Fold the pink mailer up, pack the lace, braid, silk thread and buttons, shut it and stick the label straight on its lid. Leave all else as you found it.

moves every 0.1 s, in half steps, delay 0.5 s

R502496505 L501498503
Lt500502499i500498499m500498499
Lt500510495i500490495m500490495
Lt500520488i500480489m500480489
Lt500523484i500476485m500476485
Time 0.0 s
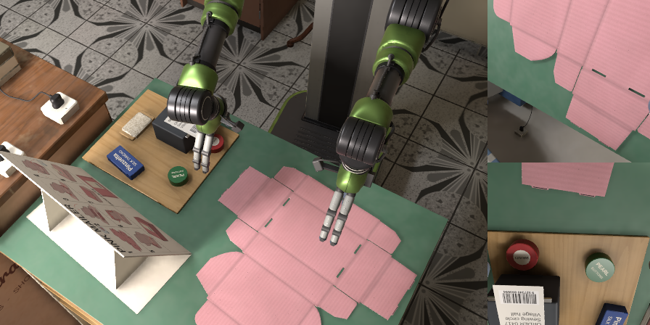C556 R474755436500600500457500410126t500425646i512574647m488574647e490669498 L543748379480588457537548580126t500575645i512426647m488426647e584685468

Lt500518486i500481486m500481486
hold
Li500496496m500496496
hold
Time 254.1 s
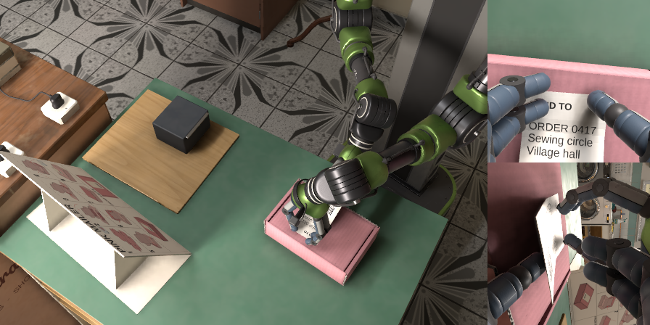C556 R541769406442528423483404477028t500474646i512519647m488519646e566741531 L526775385491598480421505561031t500525646i512477647m488477646e615733434

R456464616503498497500t500503500 L530490540t500496499
R439462615506496496500t500503500 L524504530t500493498
R443468593 L513516515
R462478560503498497500 L505524504t500496499
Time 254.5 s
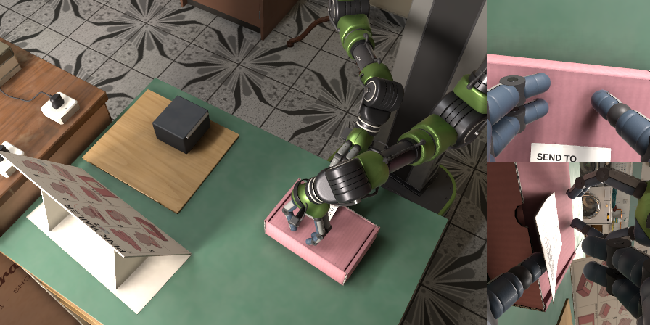C556 R547768419442529423483404477027t500475646i512519647m488519646e565741543 L527774385492598480420506560034t500528647i512477647m488476647e615733435

Rt500501499 L505516502
L509492509
L520480520
Rt500499500 L528480535
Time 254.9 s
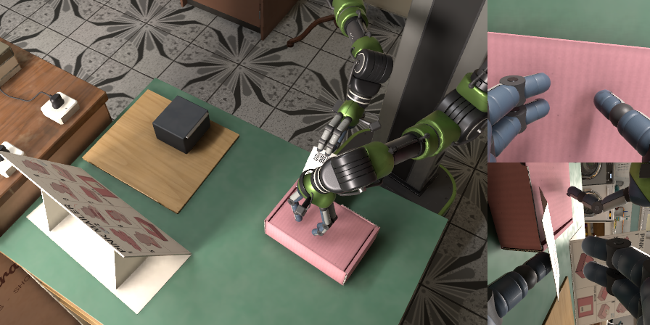C556 R542763437444531423482405475022t500479646i512519647m488519646e564737561 L531773390493598479420507560034t500528647i512477647m488477646e619735438

R502500501 L529490537
L522506530
L513518515
Rt500499500 L505526504
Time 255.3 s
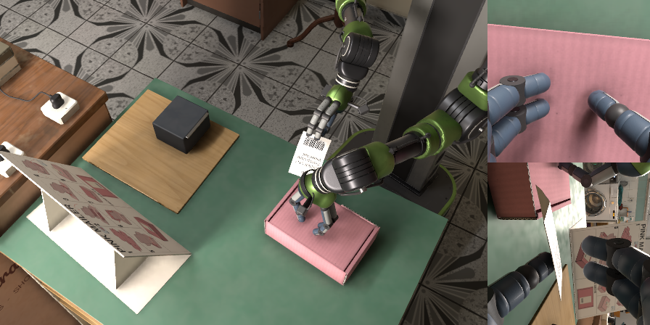C556 R537760444445533423481406473021t500481645i512519647m488519646e568734568 L531775391493598479420507560030t500524645i512477647m488477646e620736439

L505516504
L508490510
L519480522
Rt500500501 L530478536
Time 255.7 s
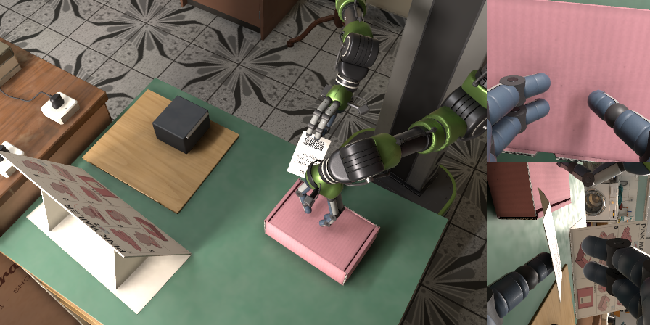C556 R537760444445533423481406473021t500481645i512519647m488519646e568734568 L535773396493598479420507560030t500524646i512477647m488477646e624737442

L531490538
L524508529
L510518516
L504526506
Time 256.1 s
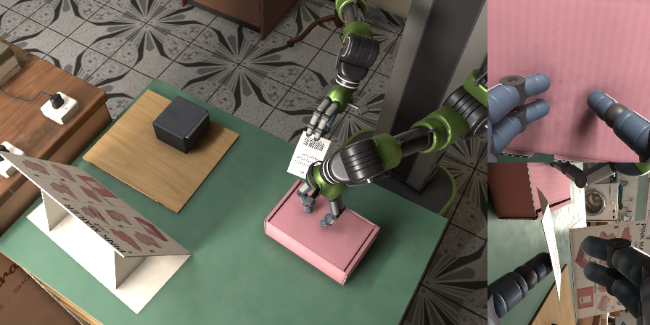C556 R536760444445533423481406473022t500480645i512519647m488519646e568734568 L536775397493598480420507560029t500524645i512477647m488477646e625738443

L501522503
Rt500500499 L502514501
hold
Lt500502501
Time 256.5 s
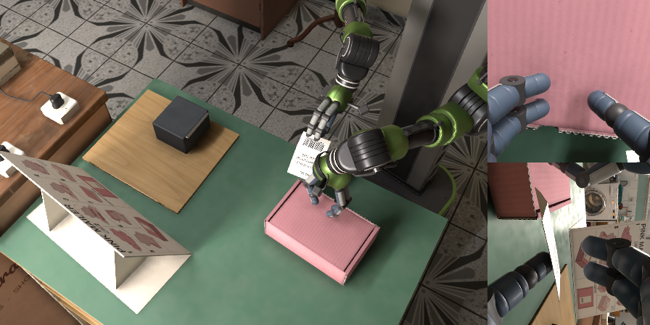C556 R537760444445533423481406473022t500479646i512519647m488519646e568734568 L540773402493598479420507560030t500524646i512477647m488477646e630739446

hold
Lt500503501
hold
hold
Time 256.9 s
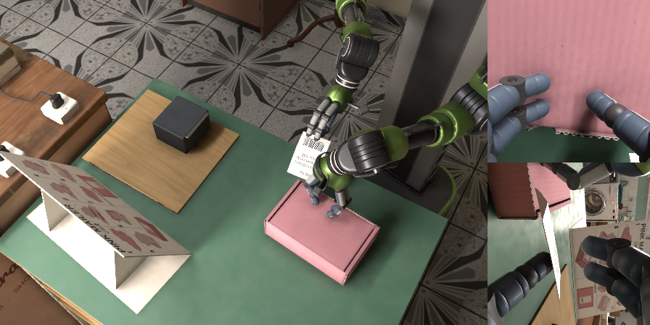C556 R537760444445533423481406473022t500480646i512519647m488519646e568734568 L540776403492598479420506560028t500522645i512477647m488477646e631739447

Rt500501500 Lt500504502m500499500
hold
R501500498
hold
Rt500500501 Lt500505502
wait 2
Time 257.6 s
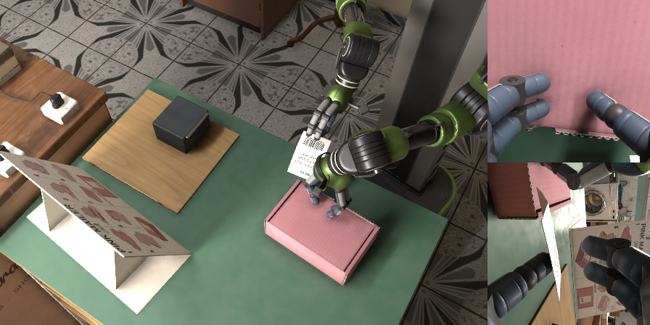C556 R537760444445533423481406473022t500480645i512519647m488519646e568734568 L540776403492598480420506560028t500523645i512477647m488478646e631739447

hold
Lt500505502
Rt500499499 L504504500t500510502i500496500m500496500
L514468498499500502500t500520501i500487500m500488500
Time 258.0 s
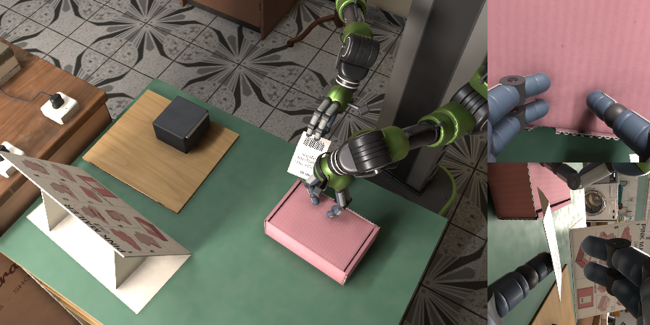C556 R537760444445533423481406473021t500480646i512519647m488519646e568734568 L540776403492598480420506560029t500523645i512477647m488477646e631739447

L528428495499500506500t500532499i500480500m500480500
L560402490500502520500t500528498i500480500m500480500
R501498503 L595400484500504529500t500510499i500486500m500486500
L621412480501504538500t500499500
L631418478501504542500t500495501
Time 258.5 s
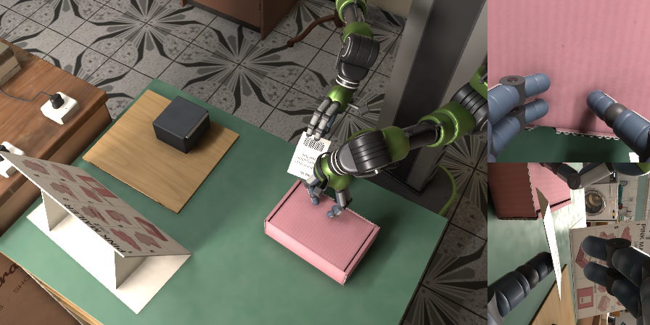C556 R537760444445533423481406473022t500480646i512519647m488519646e568734568 L540775403492598480420506560030t500524645i512476647m488476646e631739447

Rt500501500 L633422477502504545500t500497500
L624428477501504542500t500498500
R500500500t500501501 L591446484499504530500
L552470493
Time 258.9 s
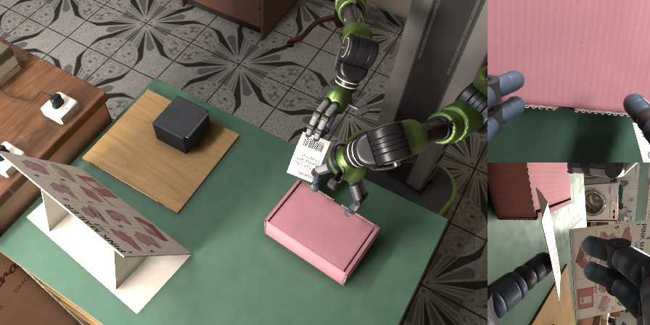C556 R536760444445533423481406473022t500479645i512519647m488519646e568734568 L547764401484597480421499561082t500554645i512455647m488455647e636740449

hold
hold
hold
hold
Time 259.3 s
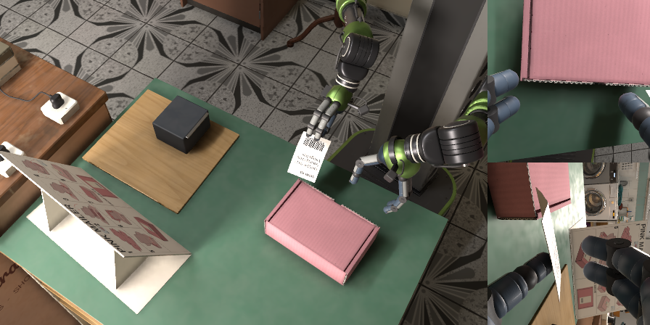C556 R537760444445533423481406473022t500480645i512519647m488519646e568734568 L567751398461590482425480563080t500549646i512452647m488452647e649741459

R502474496t500499499 L477518472505500489500t500492500i500508500m500508500
R503452488500502500500 L450534445510502478500t500488500i500511500m500512500
R503448464500504500500 L425542422515502467500t500488500i500512500m500512500
R505464441500508500500 L412538414515500461500t500488500i500512500m500512500
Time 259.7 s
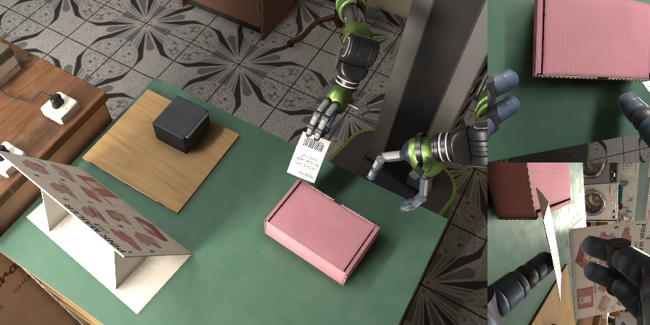C556 R536760444445533423481406473021t500480646i512519647m488519646e568734568 L573747397454587482427475564080t500549646i512452647m488452647e650741463

R504484423500510500500 L401524418515500456500t500488500i500512500m500512500
R507494417500510500500 L396506424512498455500t500488500i500512500m500512500
R507498416500510500500 L392484438510498454500t500494499i500505499m500505499
R509498416500510500500 L396470449508498458500t500497500i500503500m500503500
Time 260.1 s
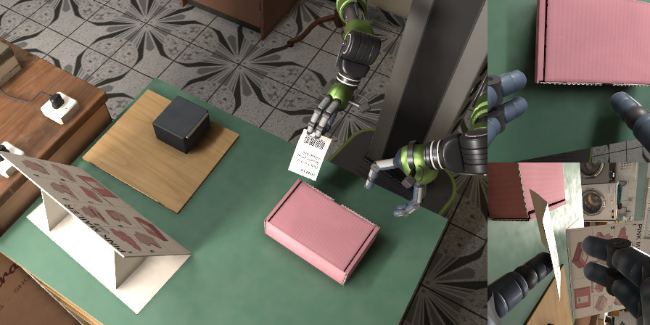C556 R537756443445533423481406473022t500480645i512519647m488519646e568735567 L570750392460590485426478563063t500541646i512460647m488461647e647741457

R509498416500510500500t500501500 L424470468505498469500t500495499i500505499m500504499
R507498416500510500500 Lt500487496i500510497m500510497
R510498415500510500500 Lt500497499i500503499m500503499
R509500416500510500500t500500501 Lt500504501i500498501m500498501
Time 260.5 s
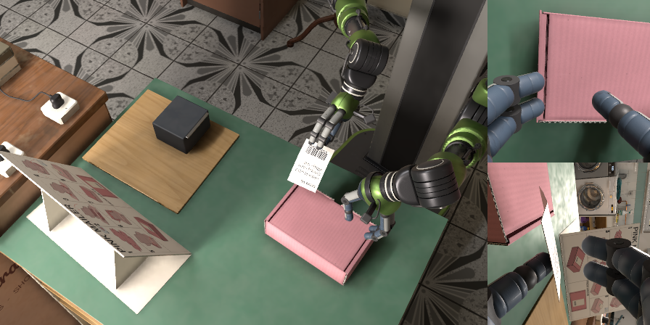C556 R537753431441533426479406474022t500479645i512519647m488519646e566739553 L554755378483598493422491562035t500526646i512474647m488474647e630737436

R510514425500508500500 L501498503
R506526437500506500500
R503524460500504500500
R502514481
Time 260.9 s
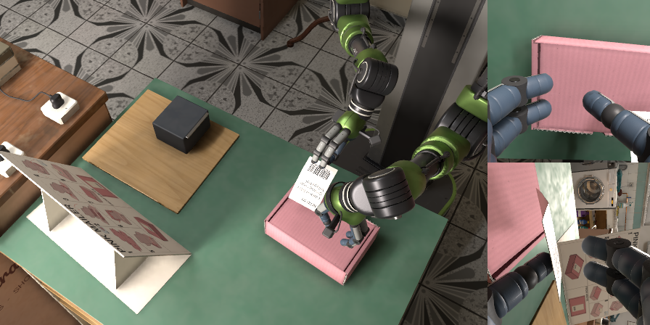C556 R538753417437533430478406475022t500480645i512519647m488519646e566741537 L543751373500600496421502561020t500518643i512481645m488481645e613728422

hold
R502500501
Rt500500499
hold
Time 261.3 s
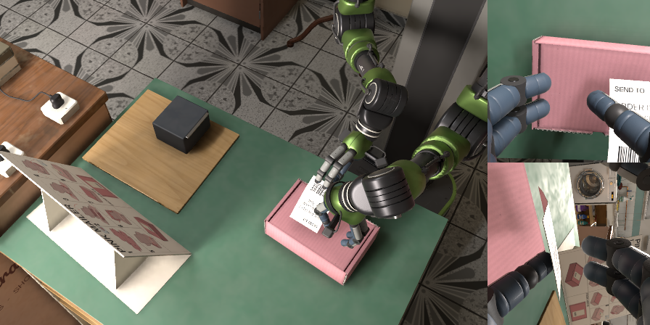C556 R539756405433533433477406476022t500480646i512519647m488519646e567741524 L543751373500600496421502561029t500524645i512478646m488478646e613728422

hold
hold
R498506499 L472518529
R496514494 L445540554
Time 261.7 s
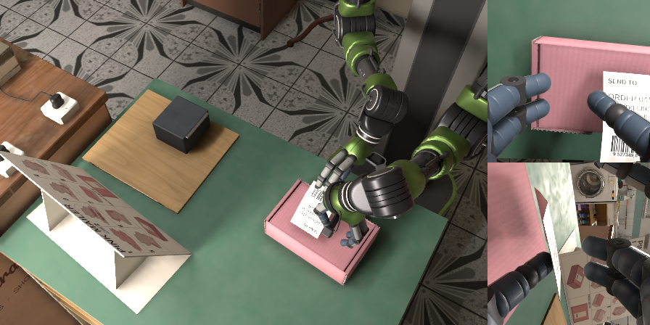C556 R539757404433533433477406477022t500480646i512519647m488519646e567741521 L543751373500600496421502561029t500524645i512477646m488477646e613728422

R495522491 L421558578
R494526493 L415560580
R497528497 L438544560
R501528503 L465528535
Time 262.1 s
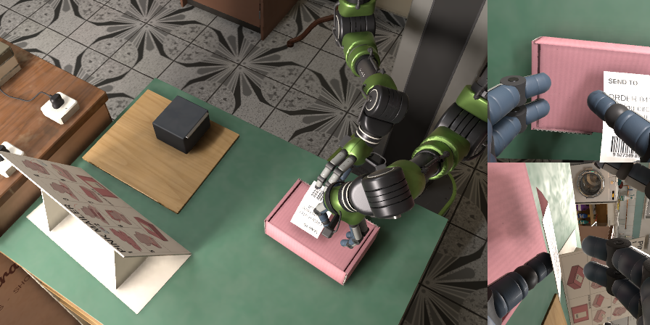C556 R539757404433533433477406477022t500480645i512519647m488519646e567741521 L543751373500600496421502561029t500524645i512477646m488477646e613728422

R504528506 L489530515
R507528508t500500501 L499546506
R507528508 L501560503
R506526507 L501566503
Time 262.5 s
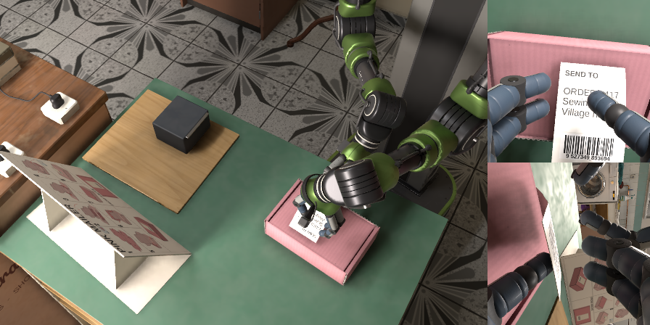C556 R538761402433533433477406477022t500480645i512519647m488519646e567741520 L531760384500600496421503561029t500524645i512477646m488477646e610728427

R504518506 L502554501
L501540503
L502528501
R501500503t500500499 L501520503
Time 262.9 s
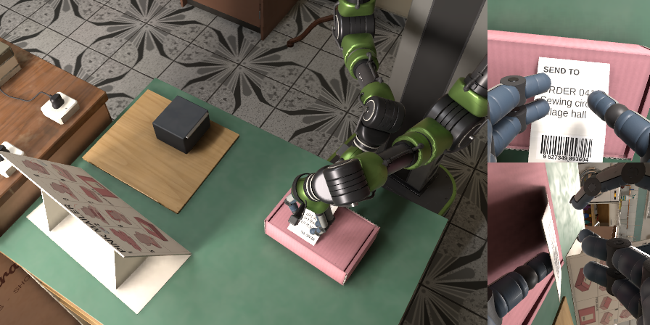C556 R539765403433533433477406477022t500480646i512519647m488519646e567741521 L528766387500600496421502561029t500524645i512477646m488477646e609729429

L501514503
Lt500501501
hold
hold
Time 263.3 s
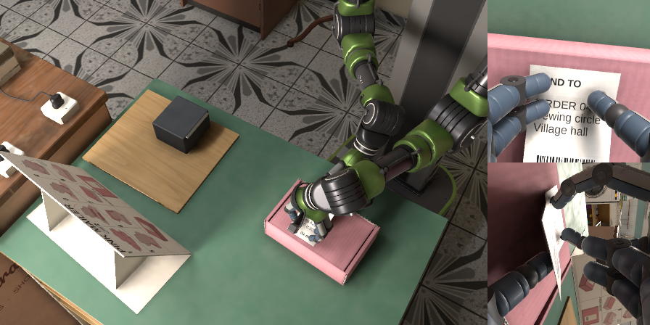C556 R539768403433533433477406477022t500480646i512519647m488519646e567741522 L528775387500600496421502561029t500524645i512477646m488477646e611730430

Rt500502499 Lt500502501
Lt500503502
hold
hold
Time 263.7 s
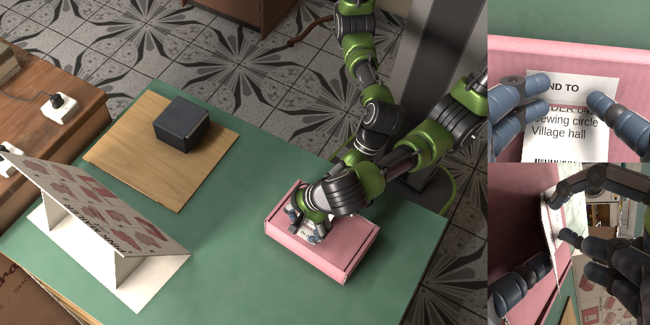C556 R539768404433533433477406477023t500479646i512519647m488519646e567741522 L528775387499600496421502561028t500523645i512477646m488477646e611730430

L504514500t500504502
Rt500501500 L504516500
R503500503 Lt500505502m500500501
R506502507 L504518500
R507502510t500502500 Lt500505502
R508502510 Lt500506502
R510502511
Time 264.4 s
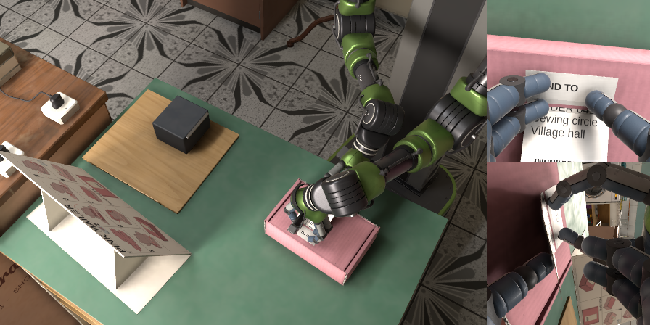C556 R539768404433533433477406477022t500480645i512519647m488519646e567741522 L528775387498600496421501561028t500522645i512477647m488477646e611730430

R509502513
R508500510t500504499
Rt500505498 Lt500506502
Rt500506498
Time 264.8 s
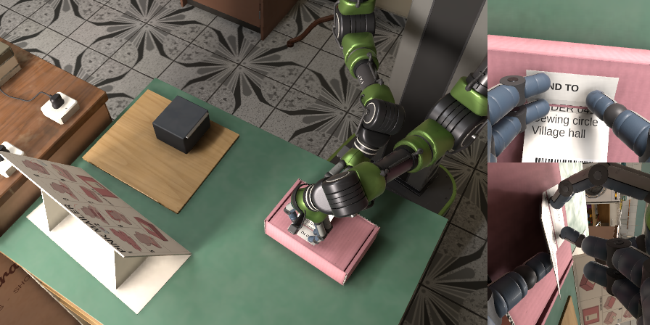C556 R540769404433533433477405477023t500478646i512519647m488519646e567741523 L528775387498600496421501561028t500523645i512477647m488477647e611730430

Rt500506497 L502518501t500507502
hold
Lt500507503m500499501
hold
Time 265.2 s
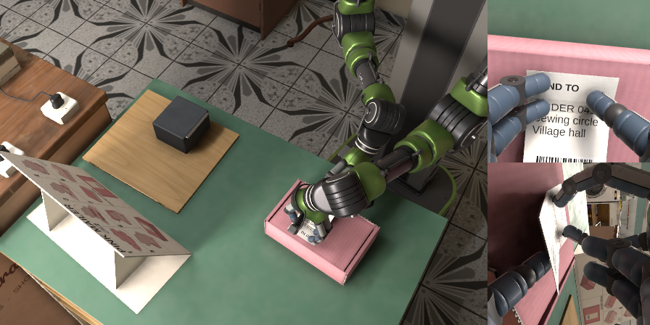C556 R540769405433532433477405477024t500478647i512519647m488519646e567741524 L528775387498600497421501561028t500523645i512477647m488478647e611730430

Lm500498501
R506498507t500504498 L502520501t500508502
R508500510 L502522501
R511500514 Lt500509502m500498500
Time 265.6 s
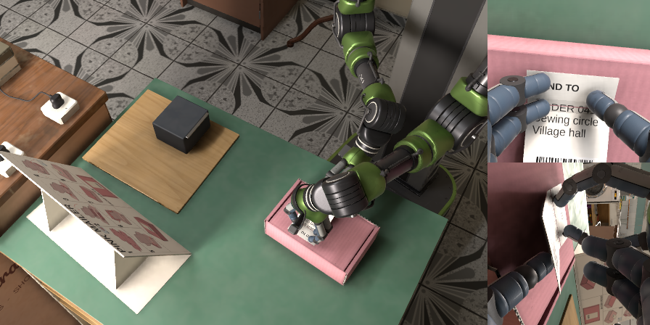C556 R541769405433532433477405477022t500480646i512519647m488519646e567741524 L528775387498600497421501561028t500523645i512477647m488478647e611730430

R514500517
R515500520
R516500523 Lt500510503
R516500523
Rt500504498 Lt500510503
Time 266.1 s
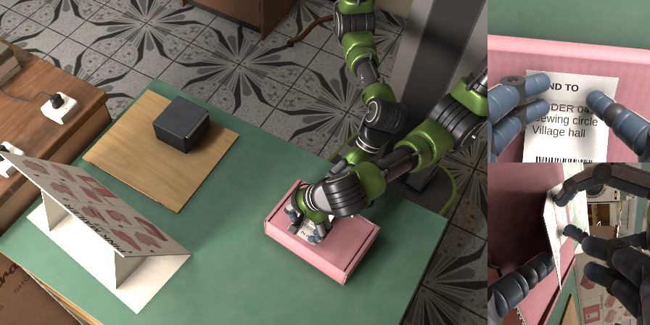C556 R541769406433533433477405477022t500480645i512519647m488519646e567741524 L528775387498600497421501561028t500523645i512477647m488477647e611730430

Rt500498501 L504522502
Lt500510503m500499501
Rt500497501
hold
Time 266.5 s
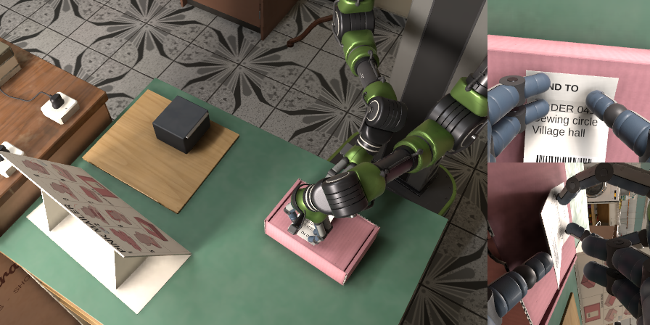C556 R542770407433532433477405477023t500479646i512519647m488519646e567741526 L528775387498600497421501561029t500523645i512477646m488477646e611730430

Lt500510503
hold
Lt500510503
hold
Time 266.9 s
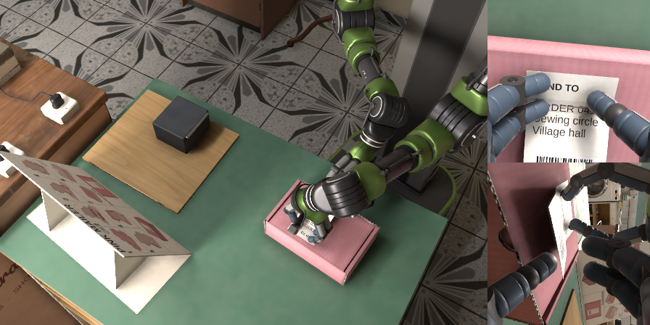C556 R544770410433533433477406477020t500481645i512519647m488519646e567741528 L528775387498600496421500561029t500523645i512477646m488477646e611730429

R498500499 Lt500511503m500498501
hold
hold
R500494524t500491500i500509500m500509500
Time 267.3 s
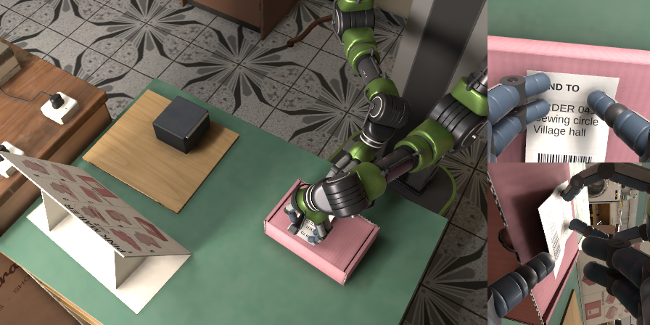C556 R544770409433533433477406477022t500480645i512519647m488519646e567741528 L528775387498600496421500561029t500524645i512477647m488477647e611730429

R500486553500498500500t500483500i500517500m500517500
R485478581503494499500t500483500i500517500m500517500 Lm500497501
R465470596504488495500 L503518503
R443464602506486496500 L503500503
R428460601504486495500 L506482507
R417456596503488497500 L514476522491500500500t500510502m500498500
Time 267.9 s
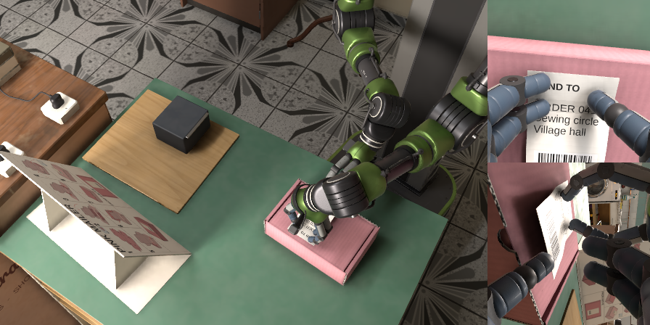C556 R544769410433533433477406477026t500478645i512521647m488521646e567741528 L528775386498600497421500561029t500524646i512477647m488478647e611730429

R409454590i500501500m500501500 L526478536485500504500m500501499
R406454587 L526492534485500504500t500494498
R410458578 L521510522t500491498
R435470556 L509522509t500492498m500501500
